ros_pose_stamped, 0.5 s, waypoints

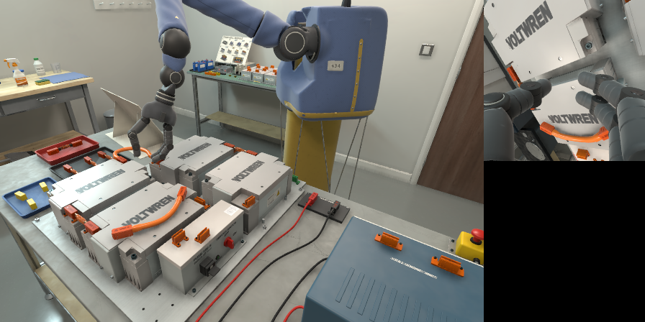R 503 -818 102, 26 -39 -88, -23 86 -45, 35, tips 0 -30 177, 15 28 178, -15 28 178. Base. Camera 1341 -595 538, -86 10 -50, 11 99 0
pose: {position: {x: 0.5026, y: -0.8183, z: 0.1021}, orientation: {x: -0.143, y: 0.960, z: -0.221, w: 0.100}}
gripper: {position: 0.0349}
thumb: {thumb_x: 0.0000, thumb_y: -0.0296, thumb_z: 0.1766}
index: {index_x: 0.0152, index_y: 0.0279, index_z: 0.1782}
middle: {middle_x: -0.0152, middle_y: 0.0277, middle_z: 0.1783}
base: {forward: 0.0000, left: 0.0000, turn_left: 0.000}

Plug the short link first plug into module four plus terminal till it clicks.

pose: {position: {x: 0.6074, y: -0.7232, z: 0.0704}, orientation: {x: 0.056, y: 0.998, z: -0.028, w: -0.025}}
thumb: {thumb_x: 0.0000, thumb_y: -0.0291, thumb_z: 0.1767}
index: {index_x: 0.0152, index_y: 0.0284, index_z: 0.1784}
middle: {middle_x: -0.0152, middle_y: 0.0277, middle_z: 0.1784}
base: {forward: -0.0001, left: 0.0001, turn_left: -0.001}
